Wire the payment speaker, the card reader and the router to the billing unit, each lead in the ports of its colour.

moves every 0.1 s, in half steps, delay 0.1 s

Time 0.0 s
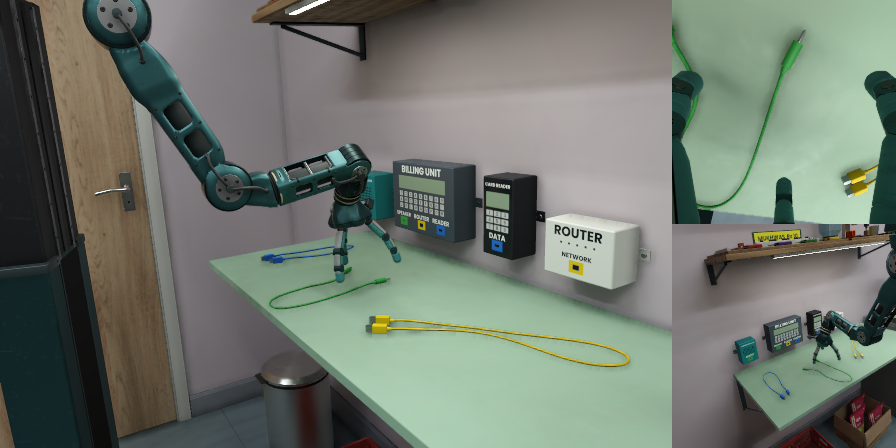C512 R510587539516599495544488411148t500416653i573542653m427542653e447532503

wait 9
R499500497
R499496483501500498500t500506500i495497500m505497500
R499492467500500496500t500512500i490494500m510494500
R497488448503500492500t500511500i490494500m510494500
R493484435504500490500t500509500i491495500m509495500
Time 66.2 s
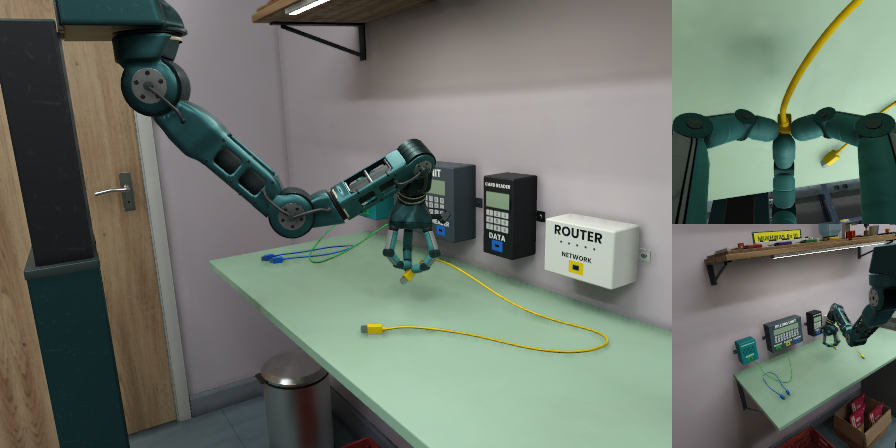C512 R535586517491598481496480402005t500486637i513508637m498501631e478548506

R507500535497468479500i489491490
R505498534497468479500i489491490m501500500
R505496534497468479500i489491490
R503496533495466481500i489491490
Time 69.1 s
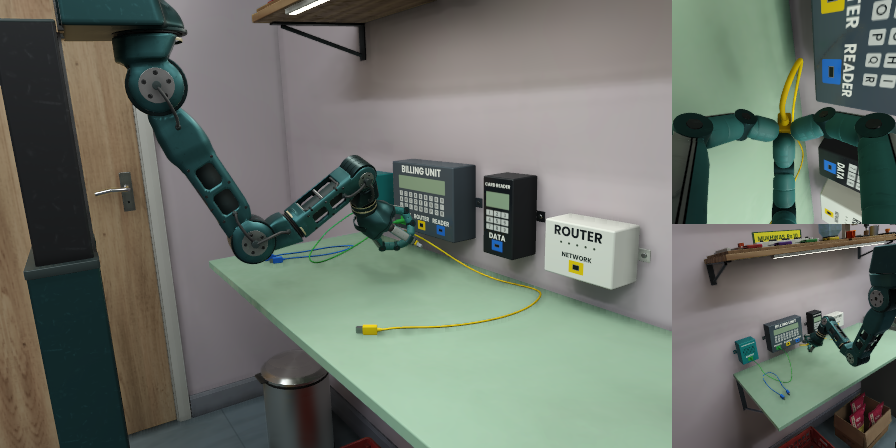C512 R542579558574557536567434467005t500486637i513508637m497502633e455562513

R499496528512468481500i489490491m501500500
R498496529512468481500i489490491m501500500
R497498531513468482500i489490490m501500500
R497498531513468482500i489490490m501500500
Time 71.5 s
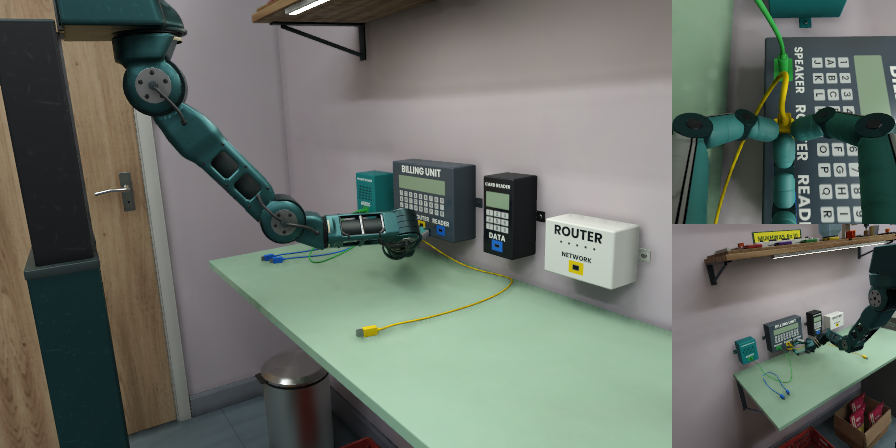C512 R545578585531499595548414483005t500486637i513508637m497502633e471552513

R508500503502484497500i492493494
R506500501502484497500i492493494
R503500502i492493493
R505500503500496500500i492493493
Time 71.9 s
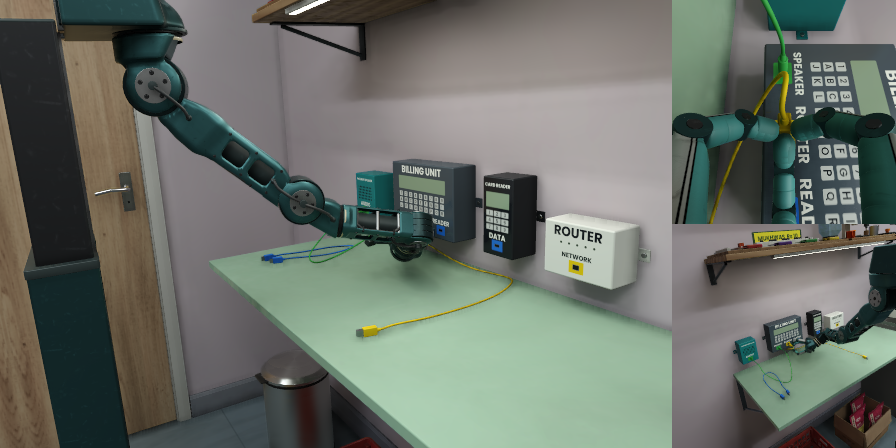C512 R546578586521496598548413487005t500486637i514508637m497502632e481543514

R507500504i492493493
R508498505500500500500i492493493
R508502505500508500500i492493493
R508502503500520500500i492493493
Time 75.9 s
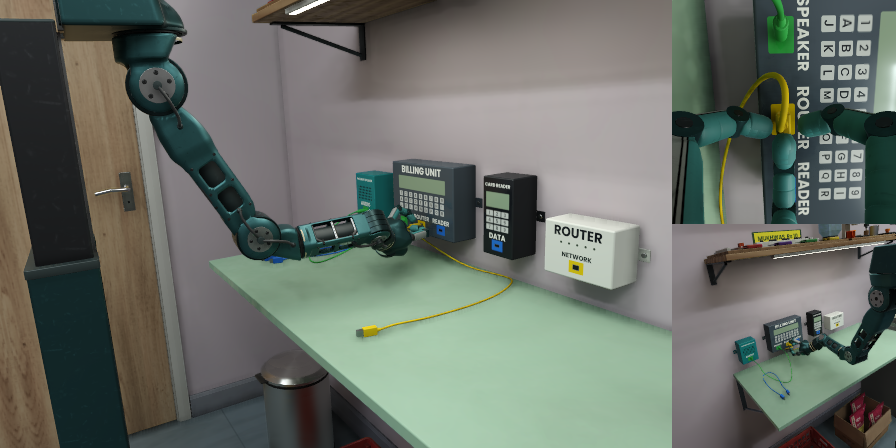C512 R549578587565497576537414465015t500479637i519511638m496502628e457560514

R480498497494474501500t500502500i497498499m489507506
R483498497497476501500m501499501
R489498498497486501500m507496499
hold
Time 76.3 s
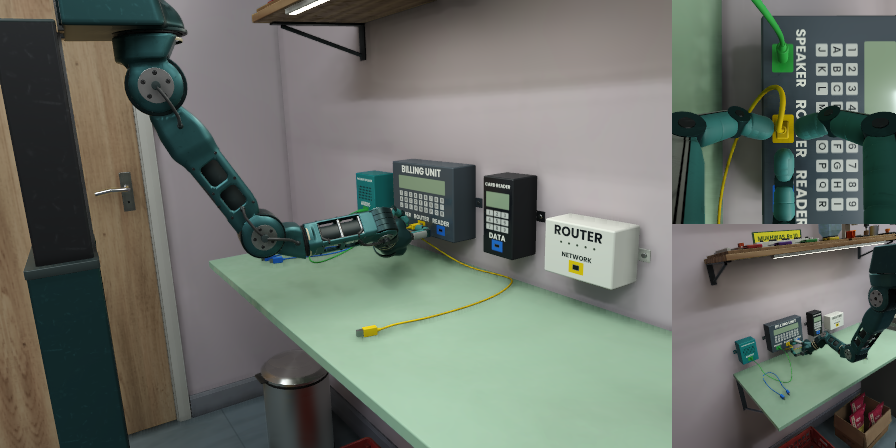C512 R545578587551499586543414474023t500481637i516509637m480511637e460559513

hold
hold
R502500501t500504500i496497500m504498501
R504502500502500501500
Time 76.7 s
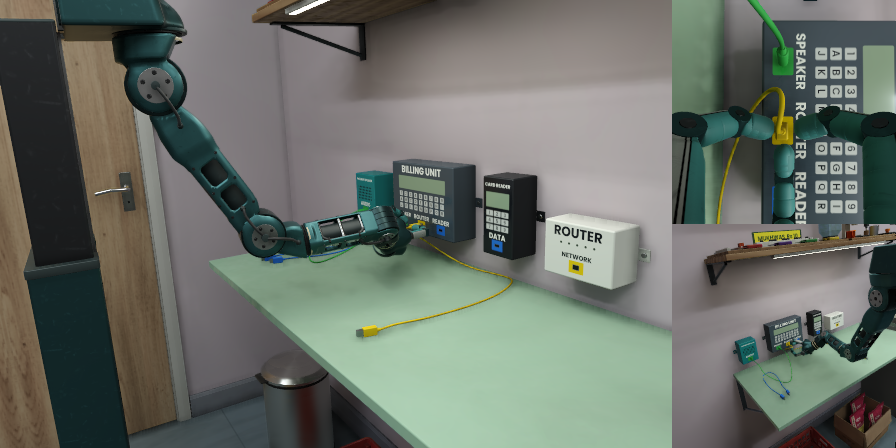C512 R545578587551500586543413475020t500482637i516509637m484509636e460559513

R504502500t500504500i496497500m504498500
R504500500t500504500i495497500m505497500
R503500502t500504500i495497500m505497500
R503500502t500505500i495497500m505497500
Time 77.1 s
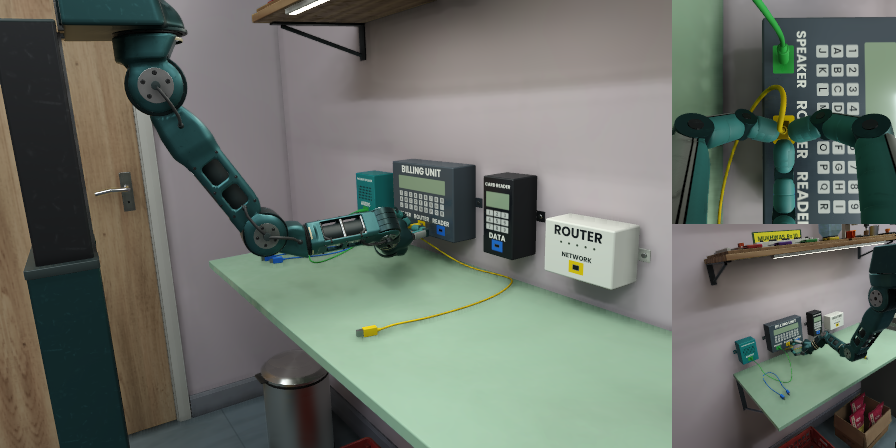C512 R546578587551500586544414474008t500487637i510506637m489506637e461558513

R504500505t500505500i498499500m499500500
R507500507t500503498i495497497m504497497
R513498510t500508494i488493491m511494492
R517498511t500512490i483490485m517490486
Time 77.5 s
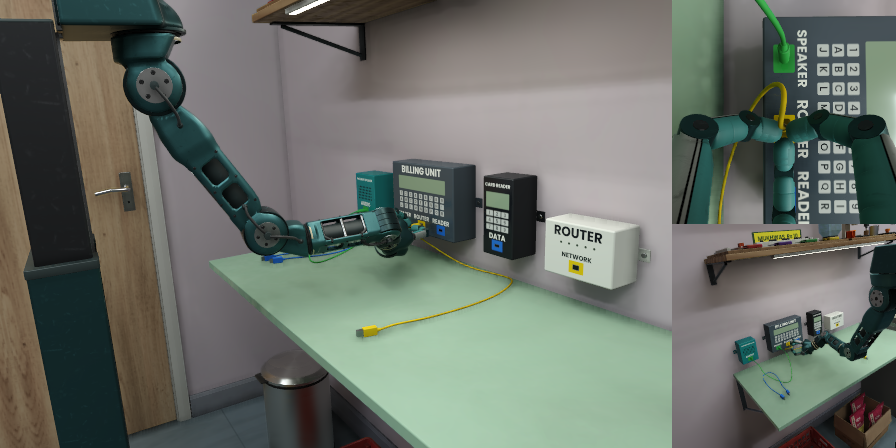C512 R546578587550500586544414474006t500489637i510506638m490506637e462558513

R520498513t500511492i485491488m514492489
R524500515t500508495i488493492m511494493
R527498517t500505497i492495495m507496496
R528500520i493496496m506496497
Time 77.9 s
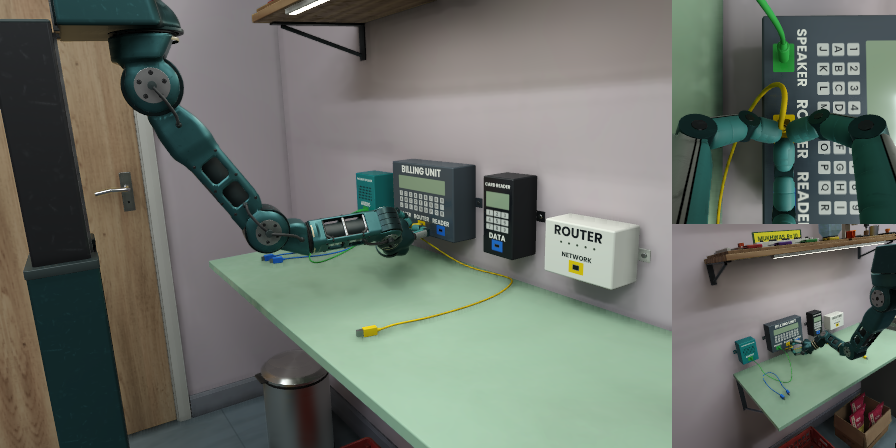C512 R546578587550500587544414475006t500489637i510506637m490506636e463557514

R527500521
R527500521
hold
hold
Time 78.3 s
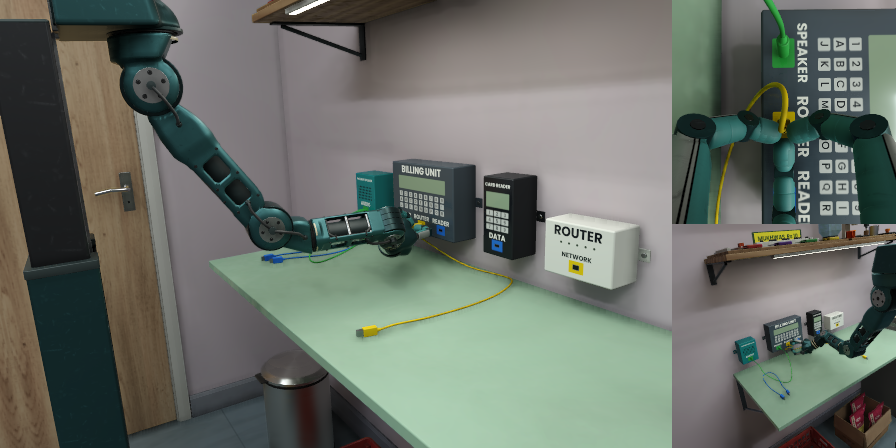C512 R548578587550500587544414475006t500488636i510506636m491505635e465556514

R514500516t500505498
R503498511t500502499i495497498m503498499
R499500509t500497500i502501499m497502500
R496500507t500493500i506504500m493504501
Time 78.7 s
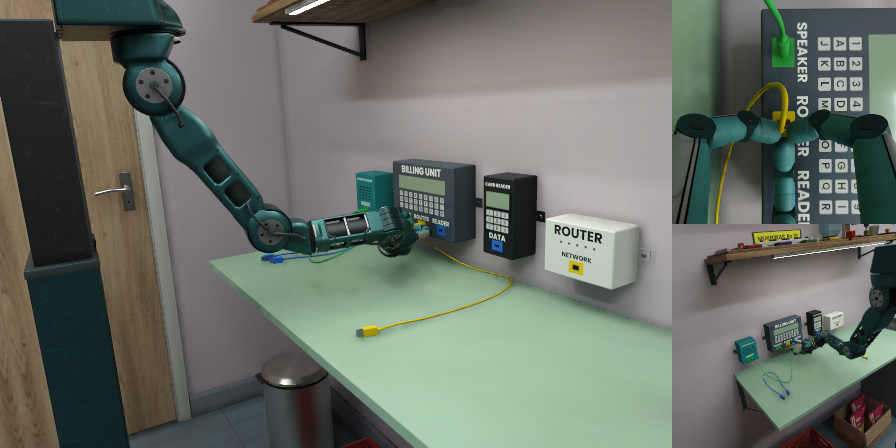C512 R548578587551500586544414474006t500488636i510506636m491505636e464557514

R492500505t500492501i507504501m492505501
R492498497m493504501
R494500480m497502500
R495500459
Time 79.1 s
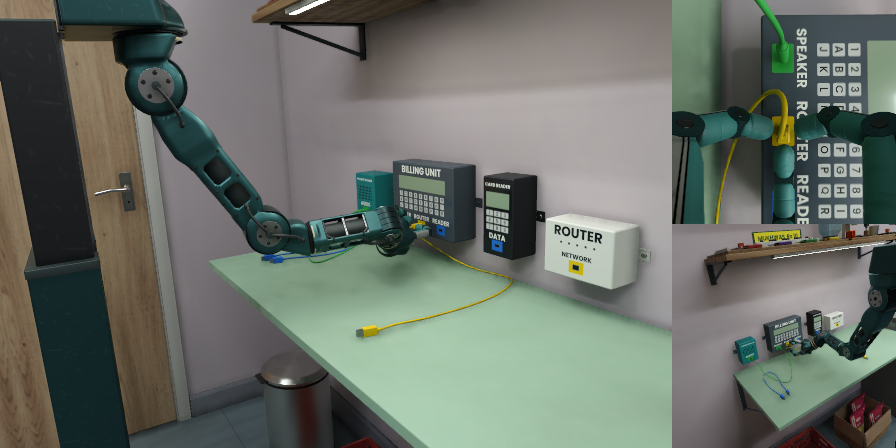C512 R547578588550500586544414475022t500481637i517510637m483510636e462558514

R498498435500504500500
R501496418501508503500
R504494411502518508500
R506488414503528511500
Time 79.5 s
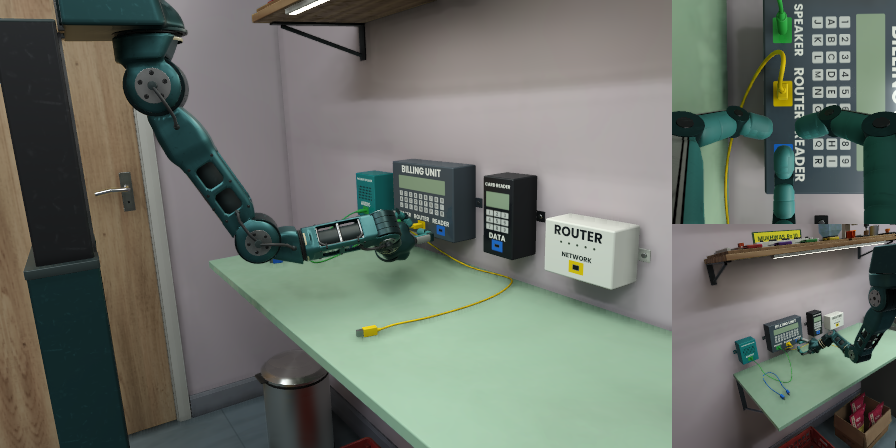C512 R546578573554501584544414473023t500480637i517510637m482510636e459560509

R504486422503536514500
R501486430505538515500
R497488437507536516500
R496490439506536513500
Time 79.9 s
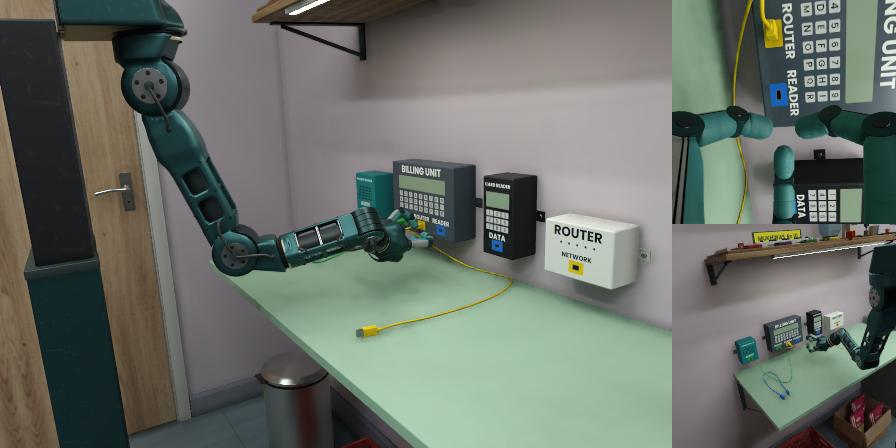C512 R547575557573505568544420459023t500480637i517510637m482510636e449565504

R493490439506536513500
R492490441506538513500
R490492440508538514500
R489492442508536514500
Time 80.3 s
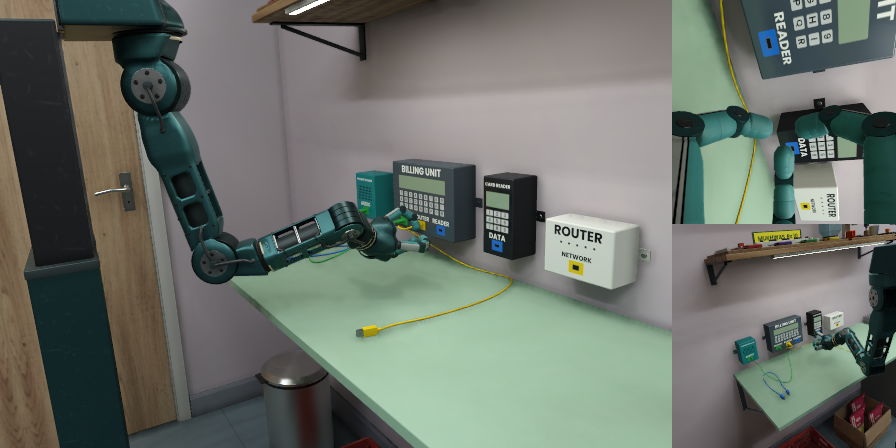C512 R546573543587511547539426445023t500480637i517510637m482510636e439568502

R489492442508536514500
R491492443506536513500
R489494442506538513500
R489494442508538514500
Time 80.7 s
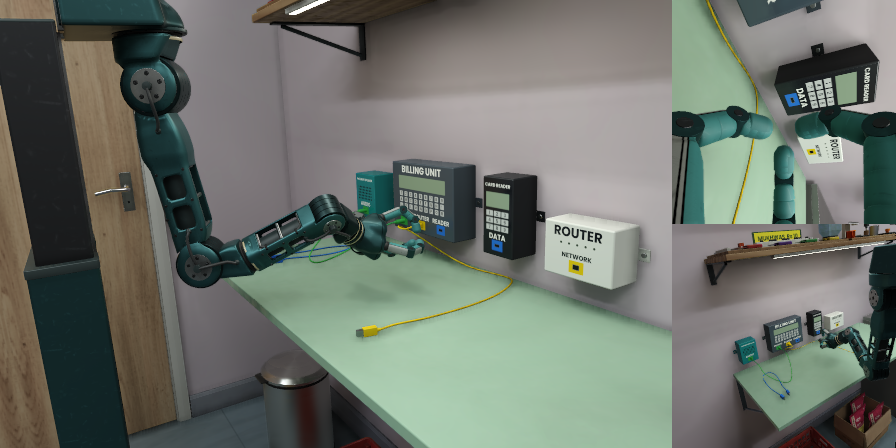C512 R544572530595518524530433432023t500480637i517510637m482510636e432569501

R488494443509538512500
R489494442507538511500
R488494443507536511500
R488494443507536511500
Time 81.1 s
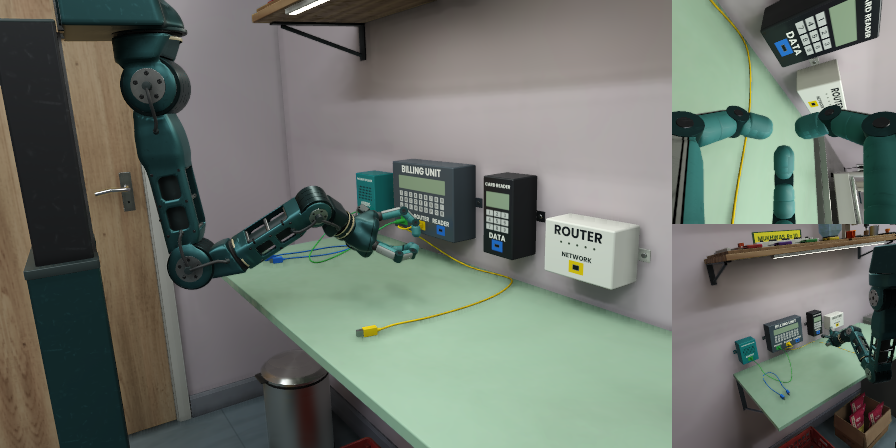C512 R541571518596526499516439422023t500480637i517510637m482510636e427570501

R488494440507538511500
R488494443507538511500
R488494443509538512500
R488494443508538510500
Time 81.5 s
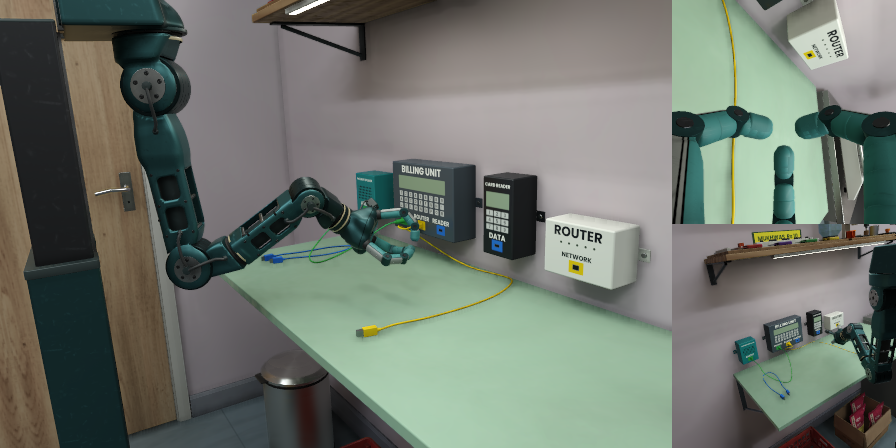C512 R538570505591535476499444417023t500480637i517510637m482510636e427570501

R488496443508538510500
R490496444508538510500
R490494444508540510500
R487494445506538509500
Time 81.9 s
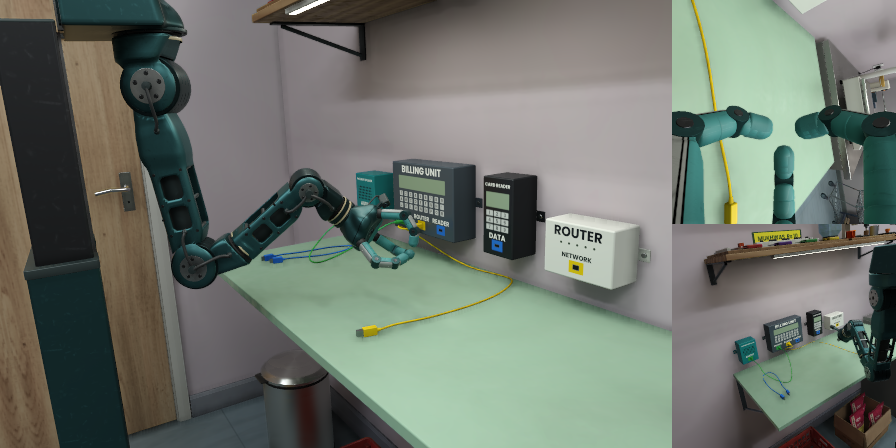C512 R535569492578543455480449416023t500480637i517510637m482510636e429569501

R488494448506538509500
R488496448506538509500
R489496446506540509500
R489496446506540509500
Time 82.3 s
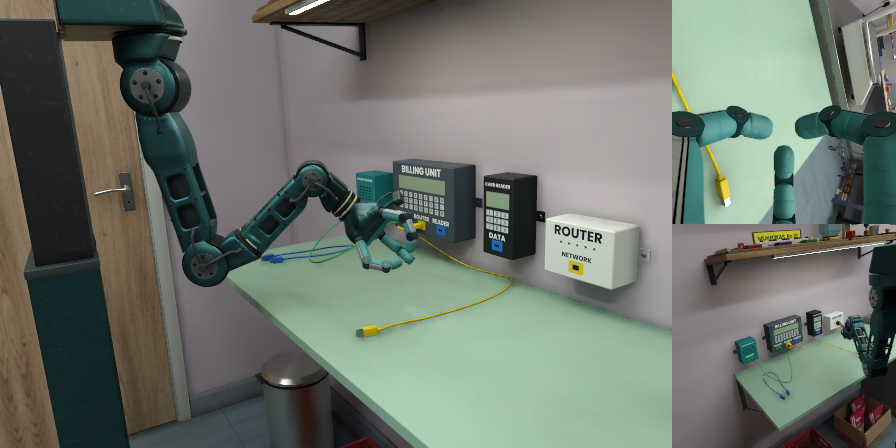C512 R532568482563549440463451421023t500480637i517510637m482510636e435569501

R488496448506538509500
R487496449506538509500
R487496449506538509500
R489494453507536507500
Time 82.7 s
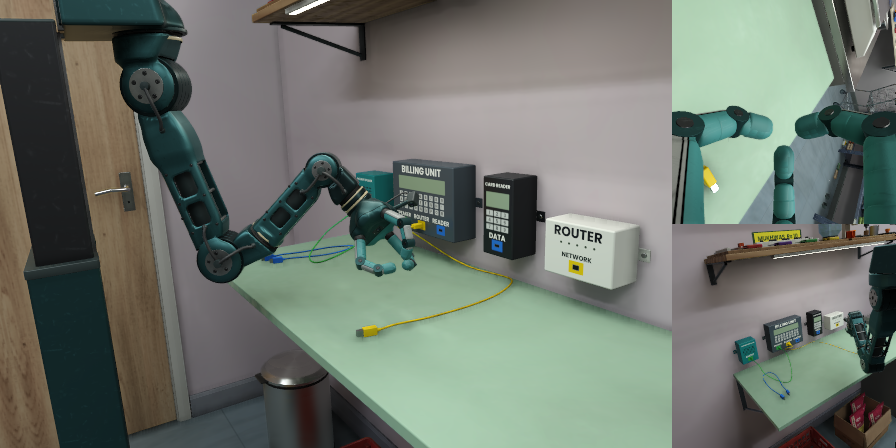C512 R528567469539557427443452433023t500480637i517510637m482510636e443567500

R490494463506528506500
R493496474502520504500
R497498486502512501500
R498498496500504500500
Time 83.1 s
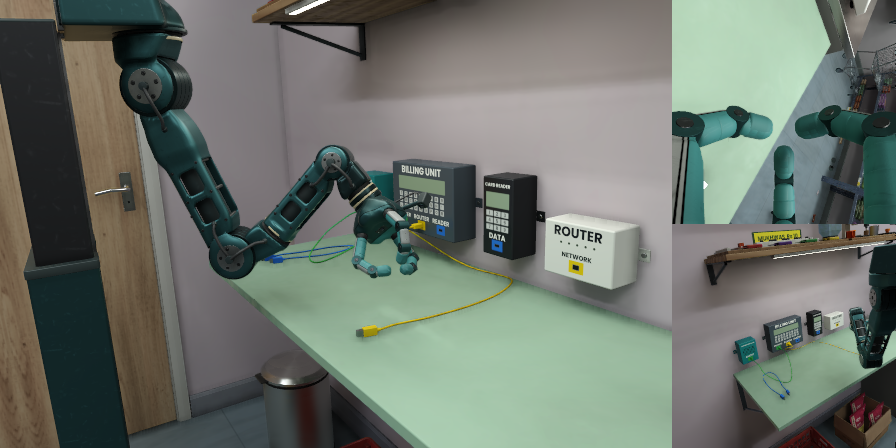C512 R526567462522560423433452443023t500480637i517510637m482510636e449565499

R499500502
hold
hold
hold
B500500505
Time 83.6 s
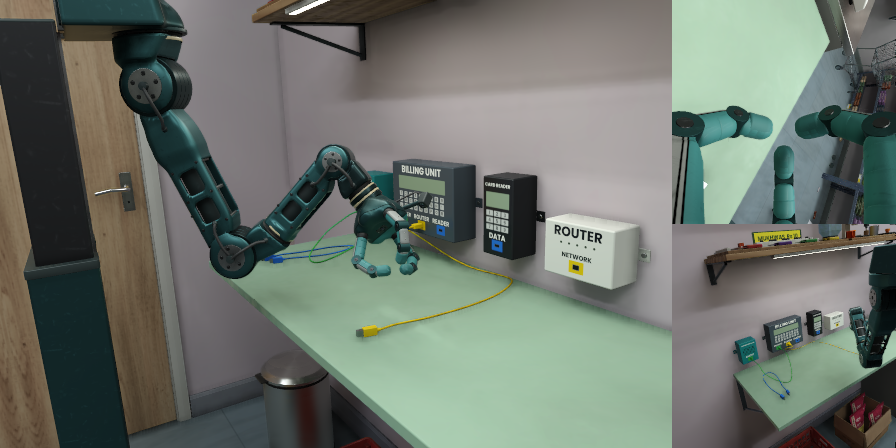C512 R525567462522560423433452443023t500480637i517510637m482510636e450565499

B500500518
B500500537
B500500553
R500500504 B500500562
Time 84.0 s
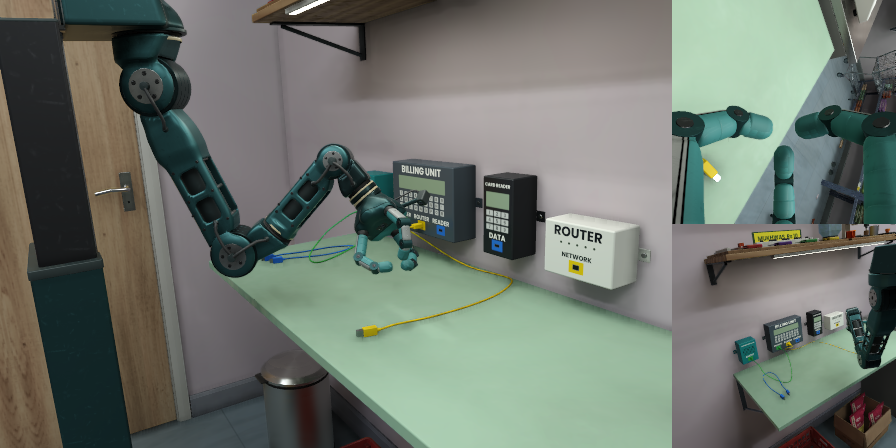C512 R527567470527560425437452439023t500480637i517510637m482510636e449565501

B500500563
B500500556
B500500543
B500500524
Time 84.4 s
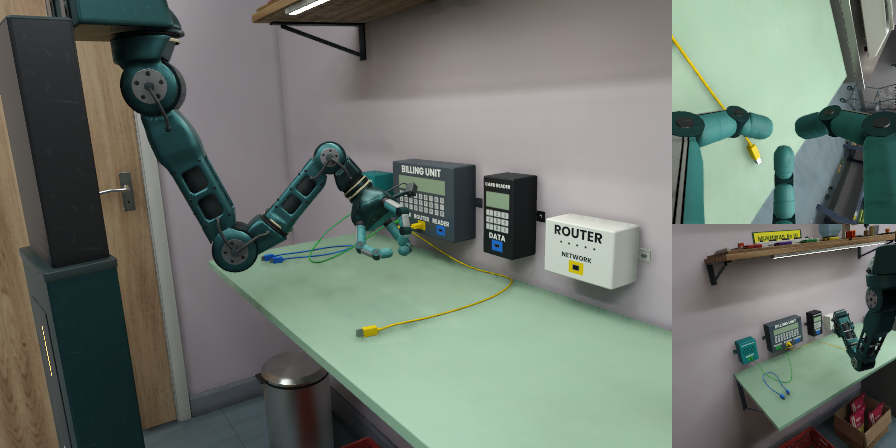C512 R529567493539560431448452429023t500480637i517510637m482510636e447565510

R502500497
R500500496
hold
hold
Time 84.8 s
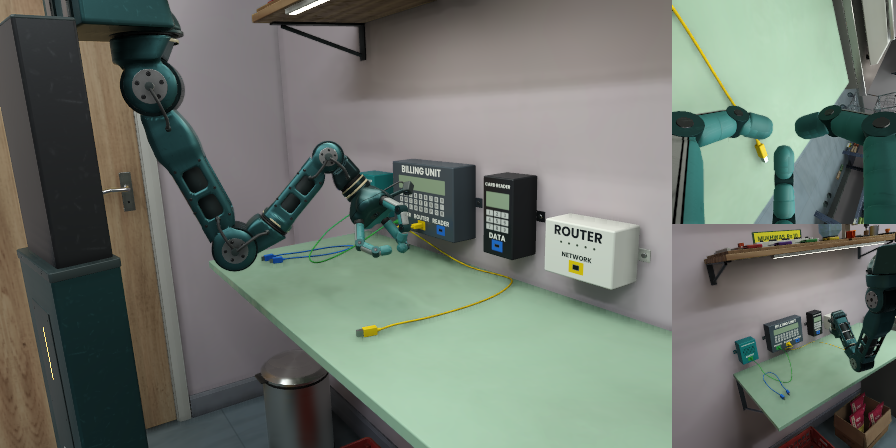C512 R529567496541560432450452428023t500480637i517510637m482510636e446565511

hold
hold
R500504500
R500516500e500516500
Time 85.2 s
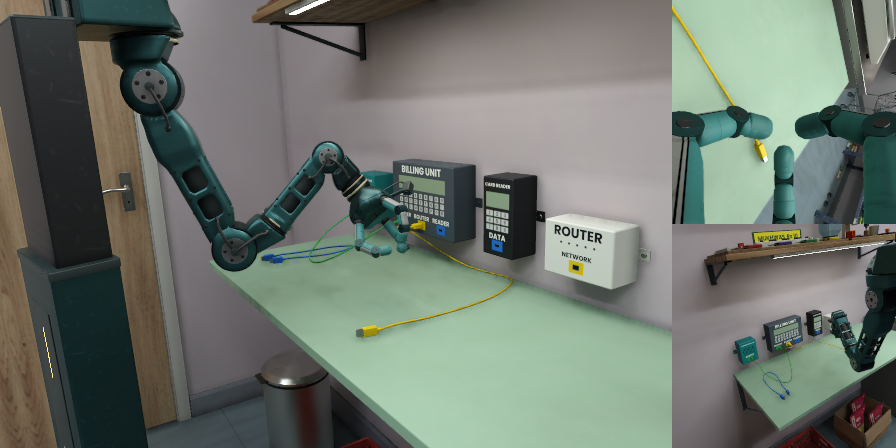C512 R529567495541560432450452428023t500480637i517510637m482510636e446565511

R500534500e500534500
R500550500e498546499
R500554500e494548499
R500548500e497546501
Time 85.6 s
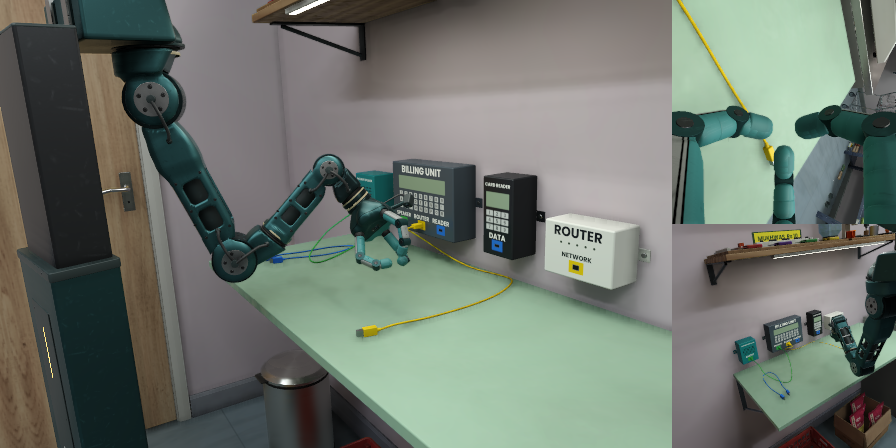C512 R529575495541560432450452428023t500480637i517510637m482510636e445570511

R500544500e500544500
R500538500e503542502
R500528500e508538503
hold
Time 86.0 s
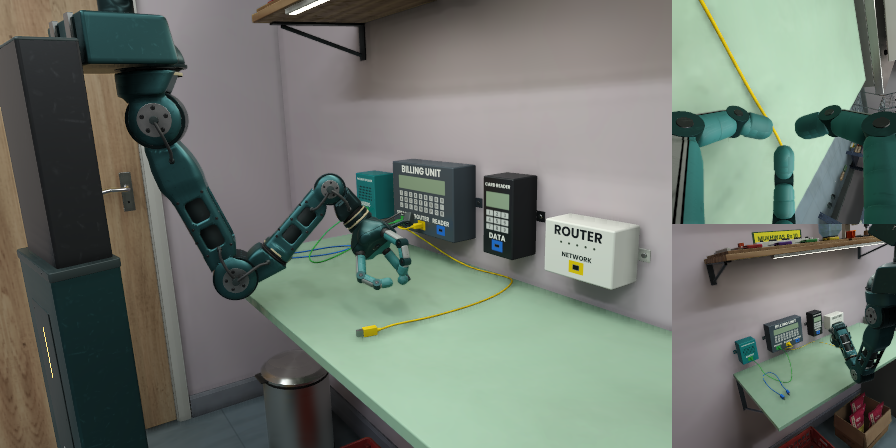C512 R529584495541560432450452428023t500480637i517510637m482510636e445580511

hold
hold
hold
hold
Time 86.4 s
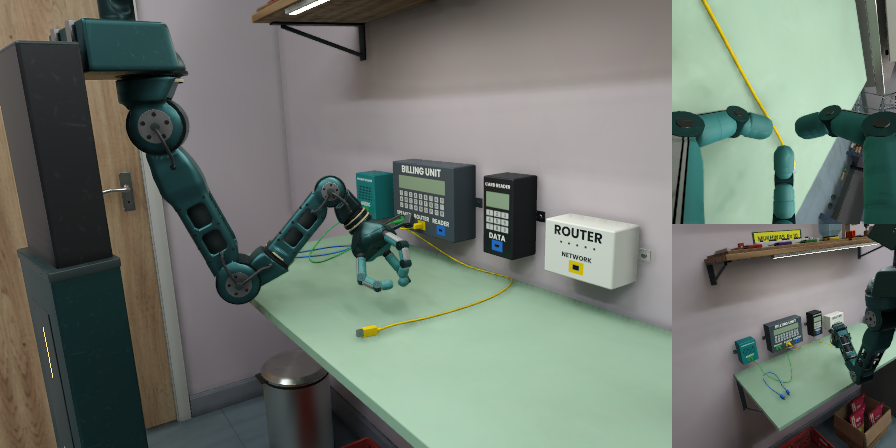C512 R529584495541560432450452428023t500480637i517510637m482510636e446582511

R498502496500508500500t500498500i502501500m498501500
R495502492503516499500
R491500488506524499500t500498500
R489498484506530499500
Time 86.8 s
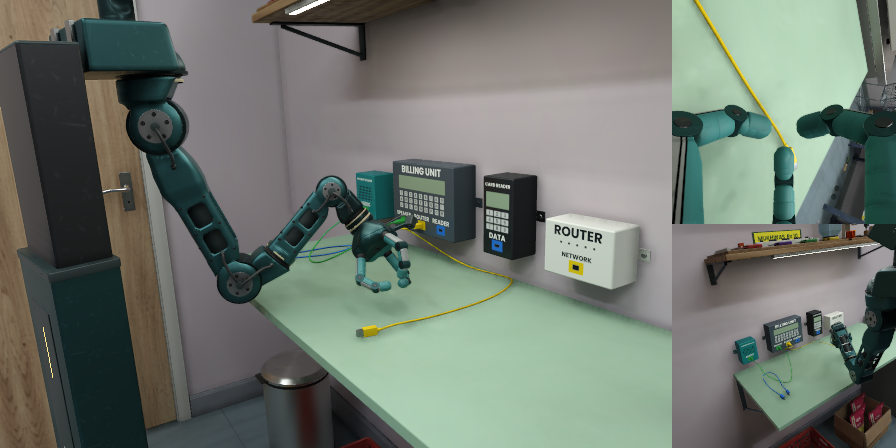C512 R528585494536561430445453431026t500479637i518511637m481511636e447582511

R487498483506536499500
R487500483506538499500
R487500483507538497500
R488498481505538496500
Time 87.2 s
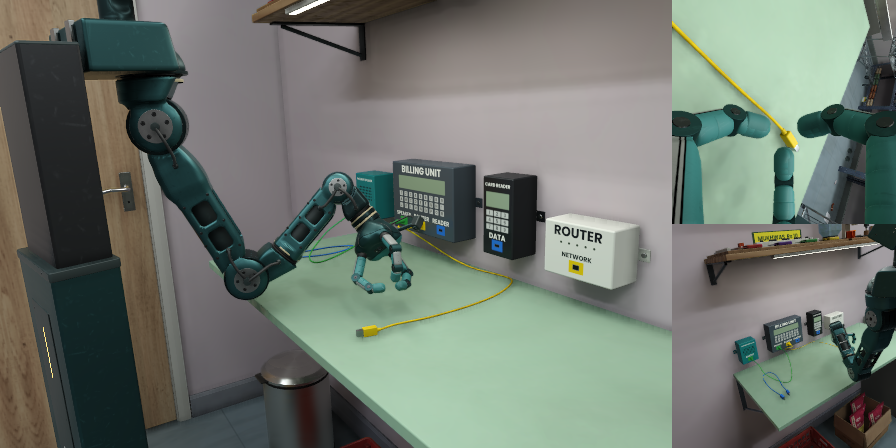C512 R525585490518564425428457445027t500478637i519511637m481511636e450581512

R487498480505538496500
R487500480506540499500
R486500482506538499500
R487500483505538496500
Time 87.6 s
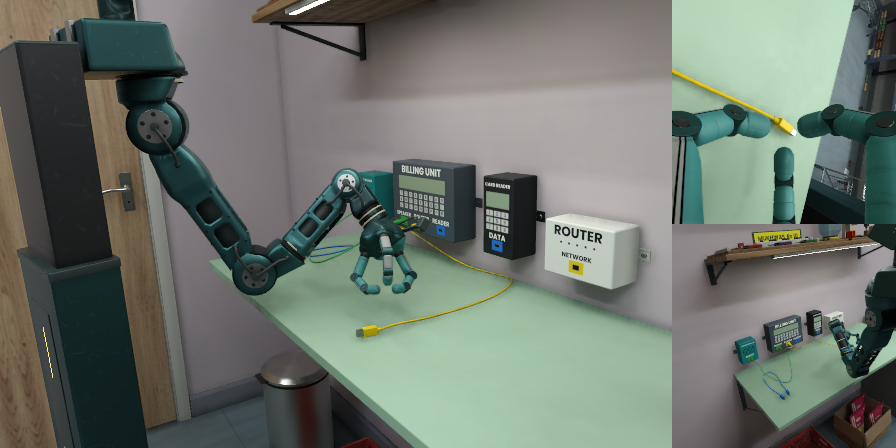C512 R521584486498567426415460466027t500478637i519511637m481511636e455579513

R487500483505538496500
R487498480505538496500
R487498480504538498500
R487500480504538498500
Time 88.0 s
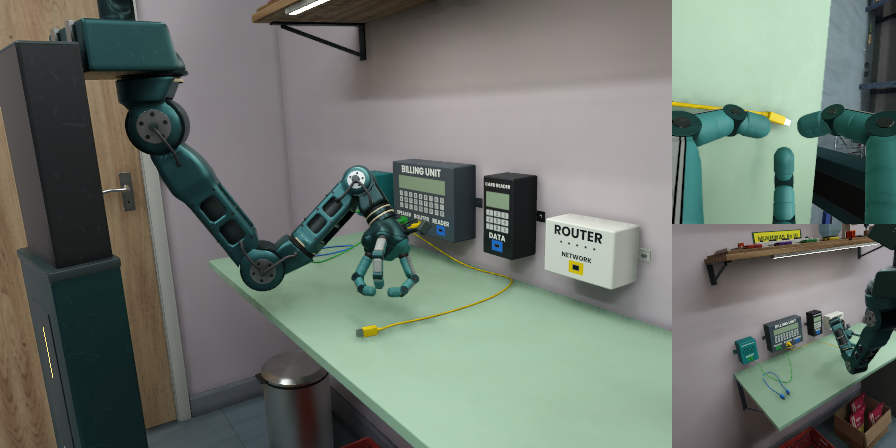C512 R518584483483569430408463486027t500478637i519511637m481511636e459576512

R486500482505538496500
R486500482505538496500
R487500483504536498500
R489502484504532498500
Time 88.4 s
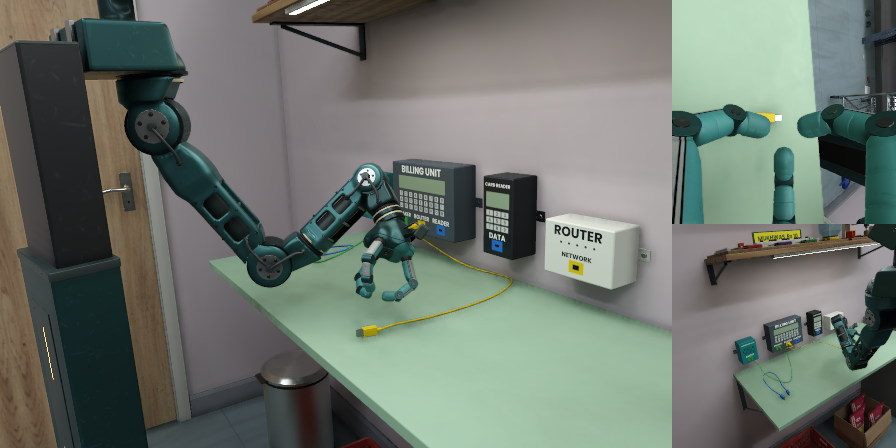C512 R514584479464572441407465514027t500478637i519511637m481511636e464574510

R491504488504526498500
R493510489503520499500
R494514491501516498500
R494516494501510498500
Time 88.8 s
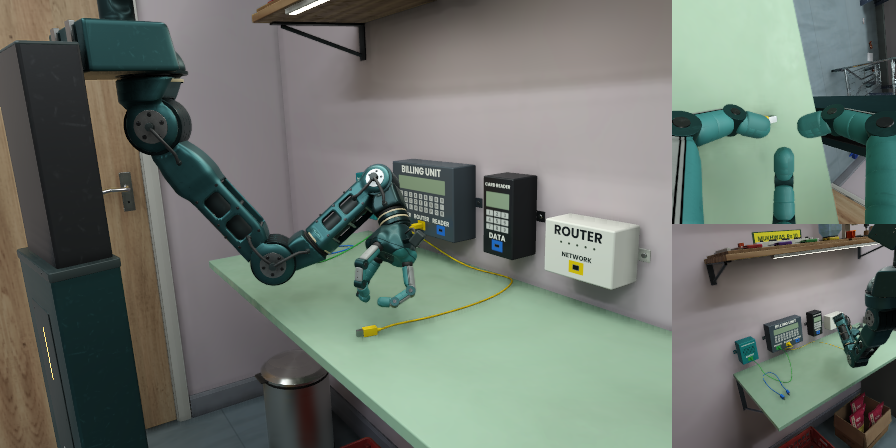C512 R512586477455574450411466529027t500478637i519511637m481511636e466572508

R497512498500506500500
hold
R500500500
hold
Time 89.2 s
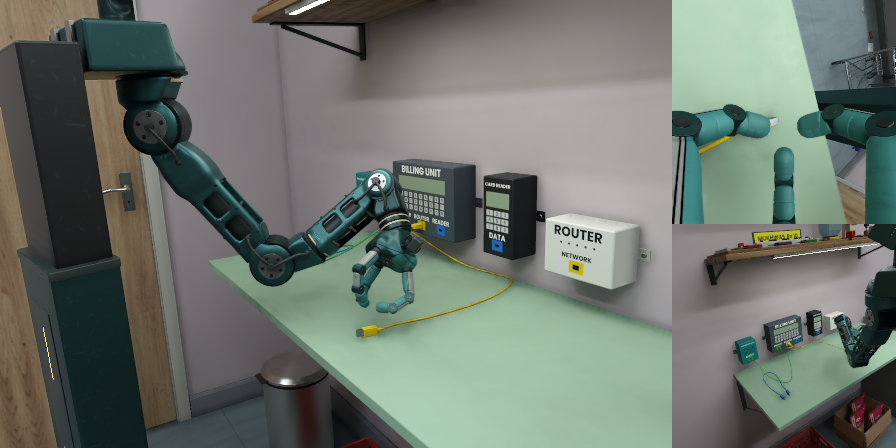C512 R512588476453574452412466533027t500478637i519511637m481511636e466572507

R500502500
R499518497
R496536495
R496546495
R498542496
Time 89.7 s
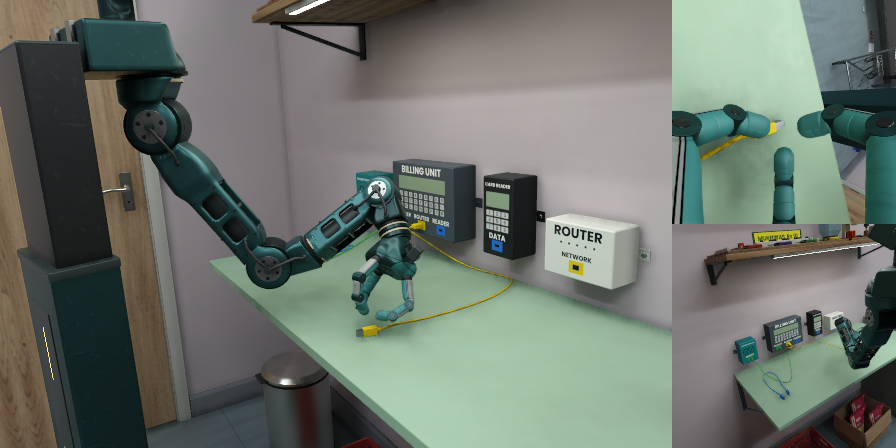C512 R511593476453574452412466533027t500478637i519511637m481511636e464573507

R499532497
R499522497
R500514500
R500510500
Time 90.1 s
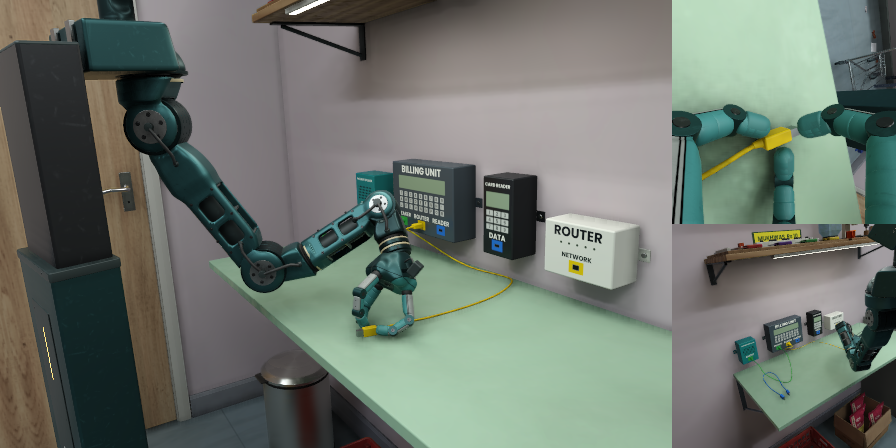C512 R511598475453574452412466533027t500478637i519511637m481511636e462575507

hold
R500504500
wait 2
Rt500505500i495497499m504498500
hold
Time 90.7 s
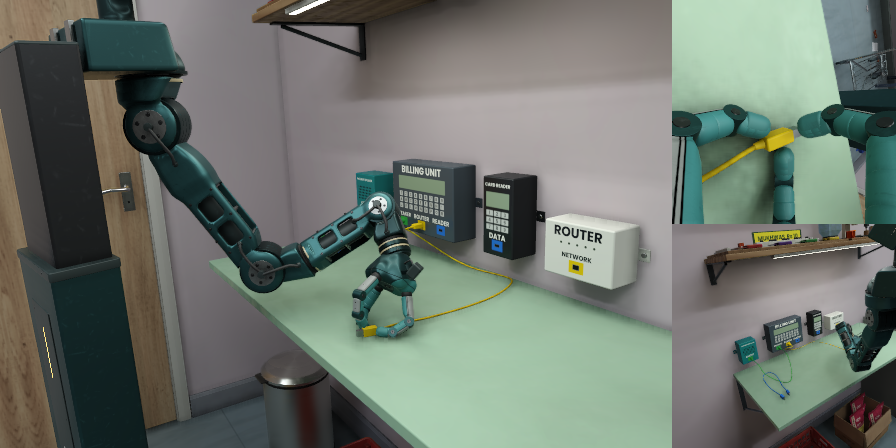C512 R511599475454575452412466533027t500478636i519511637m481511636e461575507

Rt500505500
Rt500504500i496498500m504498500
Ri496498500
R498502499498500499500t500504500i496498500m504498500
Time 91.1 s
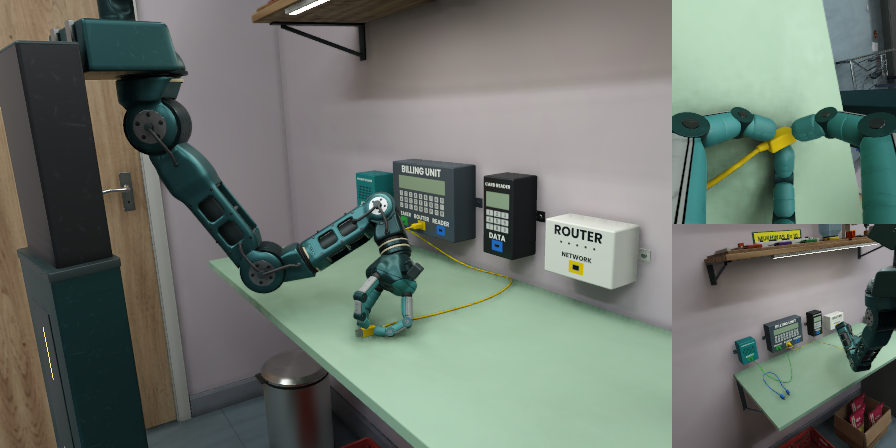C512 R511600475454575452412466533016t500484636i514508636m485509636e461575507

Rt500499500i496498500m499501500
Rt500501499i498499499m502499499
Rt500506496i493496495m508495495
Rt500506496i495497496m507496496
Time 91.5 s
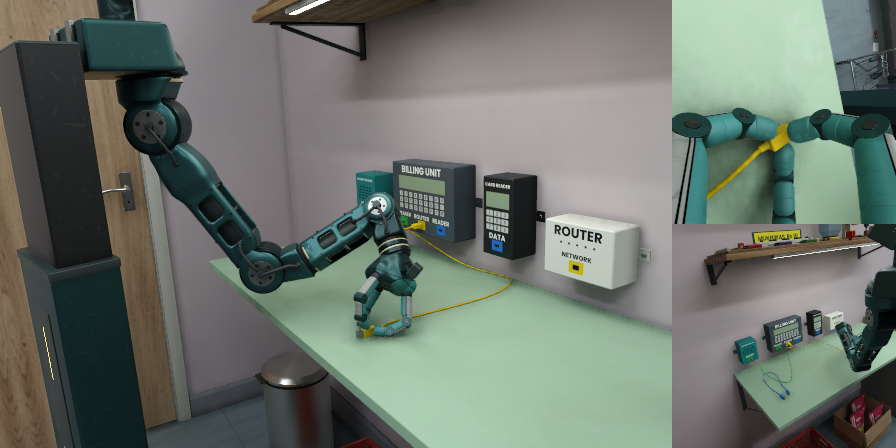C512 R511600475454575452412467533013t500484637i511506636m485508636e461576507

R500500500m507496495
Rt500505496m508495494
R501492498t500506496m509495494
R500482500i497498499m509494493
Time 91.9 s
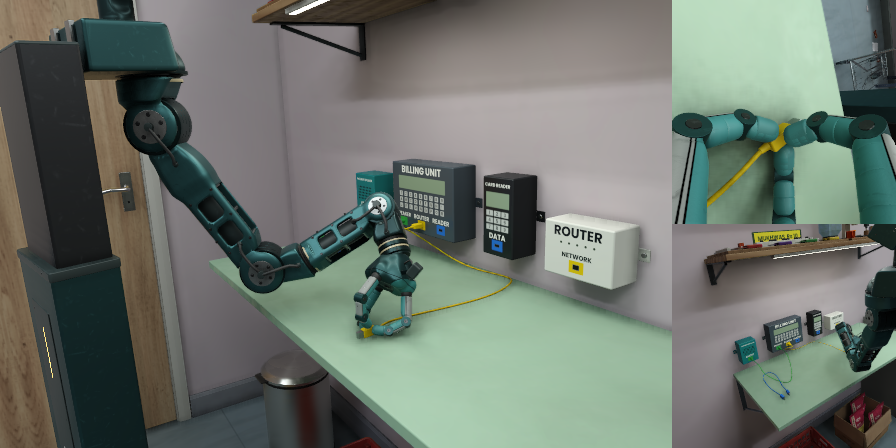C512 R511600475454574452412467533010t500486636i508505633m486508636e461576507

R500472500t500507495m510494492
R500464500m510493492
R500468500m510493492
Rm510493492
